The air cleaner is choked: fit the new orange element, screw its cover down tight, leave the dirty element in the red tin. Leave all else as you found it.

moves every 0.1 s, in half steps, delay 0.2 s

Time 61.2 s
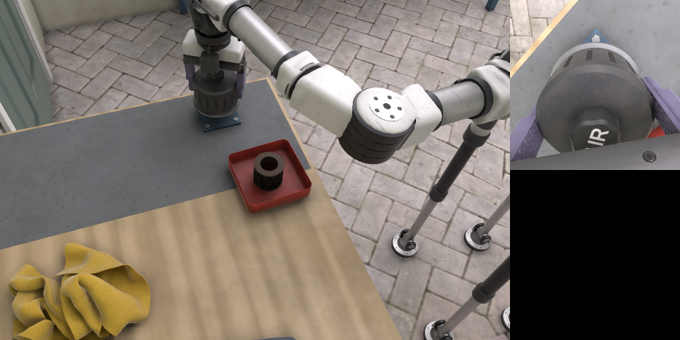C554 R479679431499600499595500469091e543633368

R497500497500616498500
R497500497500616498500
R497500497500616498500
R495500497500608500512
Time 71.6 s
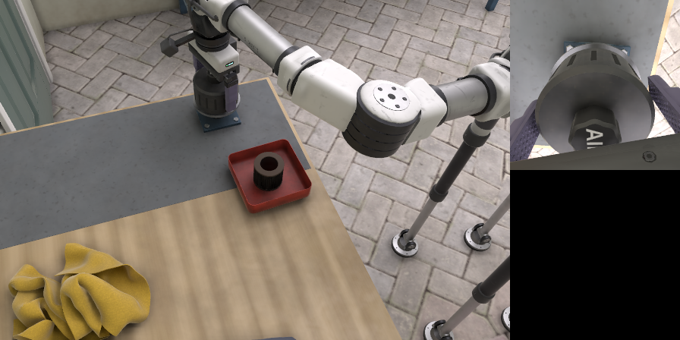C554 R478679430500600500433500574103e544629368

R500500500500390498500
R500500500500430498500
R500500500500472500500
hold
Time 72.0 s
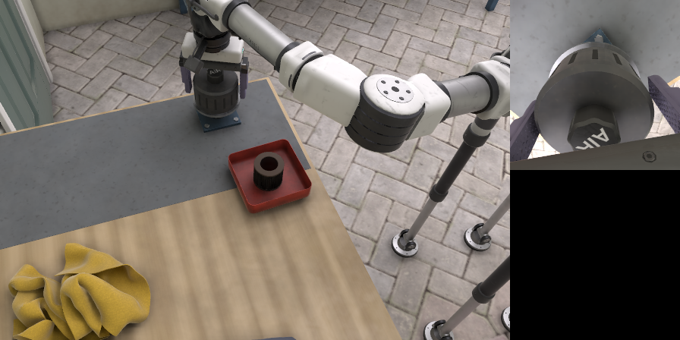C554 R478680430500600500400500504103e544626368

R500500500500500500460
R500500500500502500460
R500500500500502500460
hold
R500500500500500500460
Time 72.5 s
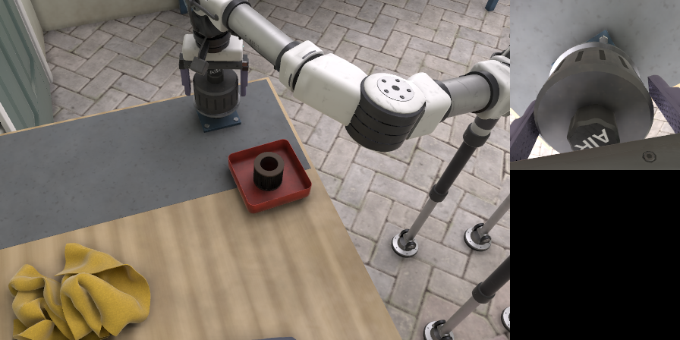C554 R478680430500600500400500499103e544626368

R498500500500500500490
R498500500500500500490
R498500500500500500490
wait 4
R498500500500544500500
R498500500500588500500
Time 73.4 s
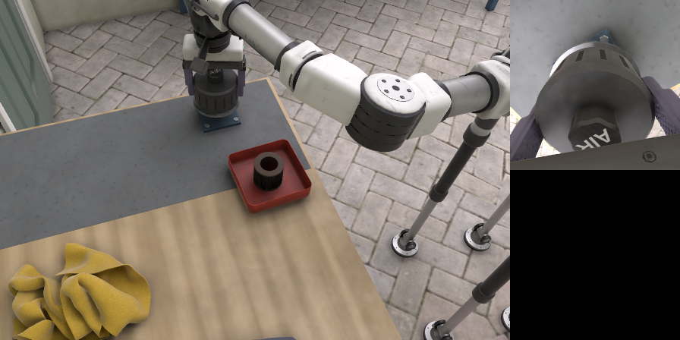C554 R479680430500600500400500500091e544626368

R498500500502610500500
R498500500502612500500
R498500500502612500500
R498500500502612500500
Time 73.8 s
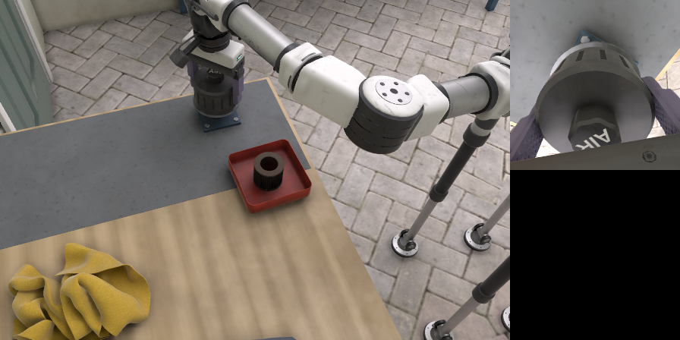C554 R479680430500600500417501556091e544627368

R498500500502612500500e498518498
R498500500502612500500
R498500500502612500500
R498500500502612500500
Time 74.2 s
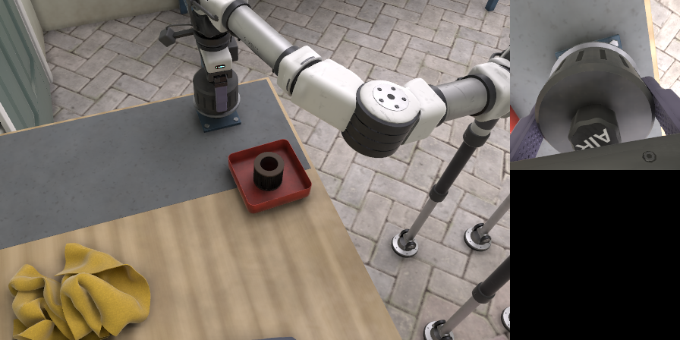C554 R479680431500600499482501598091e543629368

R498500498502612500500
R498500498502612500500
R498500498502612500500
R498500498502610498500
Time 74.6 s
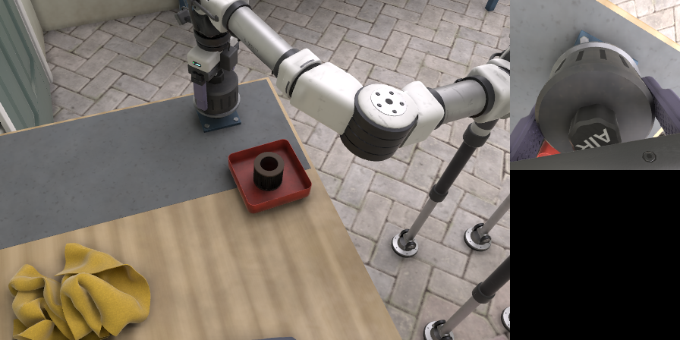C554 R479680431500600499558501582091e543631368

R498500498502610498500
R498500498502612498500
R498500498502612498500
R498500498500612498500
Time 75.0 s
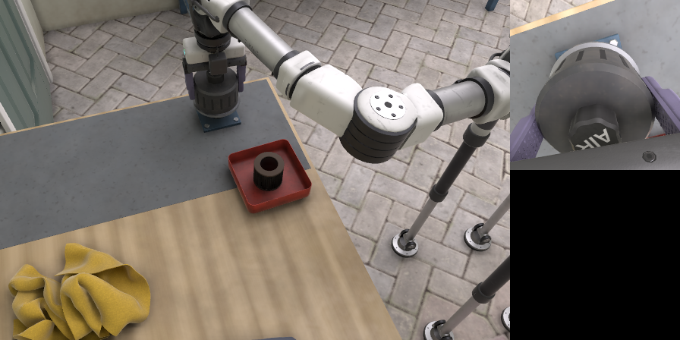C554 R479680431499600499599501516091e543632368

R498500498500612498500
R498500498500612498500
R498500498500612498500
R498500498500608498500
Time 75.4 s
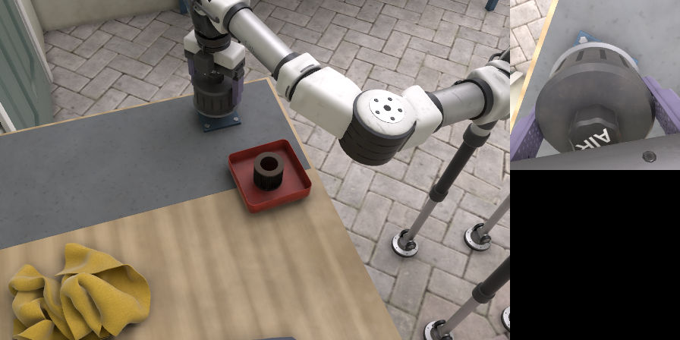C554 R479680431499600500580500440091e543633368

R497500497500596500500
R497500497500582500500e498510502
R497500497500564500500
R497500497500550500500
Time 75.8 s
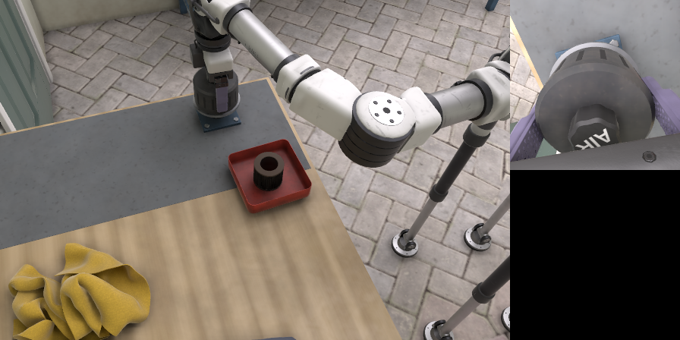C554 R479680431500600500521500402091e543634367

R498500498500530500500
R500500498500520500500
R502500498
hold
